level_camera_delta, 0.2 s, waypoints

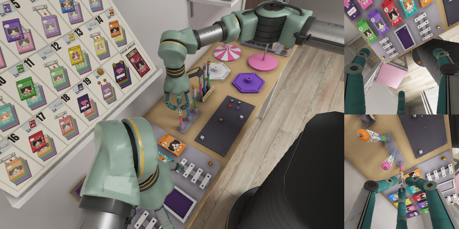R -49 534 458, -4 100 -5, -9 -6 -99, 21, tips 0 -18 147, 15 9 146, -16 10 147. L -91 443 109, 0 100 0, 60 0 80, 142, tips 0 82 147, 71 -41 147, -71 -41 147. Camera 699, -11 79 61, 99 14 0

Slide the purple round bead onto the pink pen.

R500491500500500500500t500500500i501500501m500500500 L500500500500500500500
